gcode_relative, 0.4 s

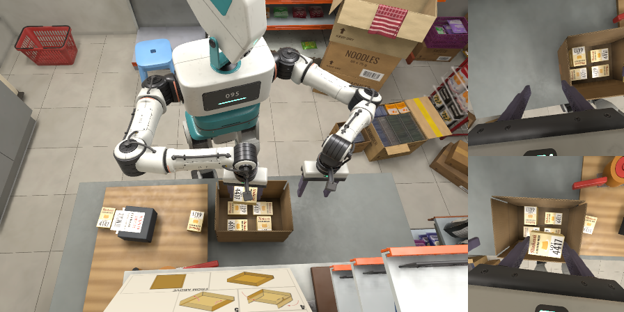R 449 -42 237, 6 3 -100, -37 -93 -5, 79. L 506 186 231, 13 -4 -99, -29 -96 0, 80. Base. Camera 733 -180 1124, -44 14 -89, 29 96 1

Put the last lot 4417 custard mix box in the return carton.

T1 G91 G1 X8.9 Y72.5 Z-50.3 A-3.5 B0.2 C4.2 S76.9
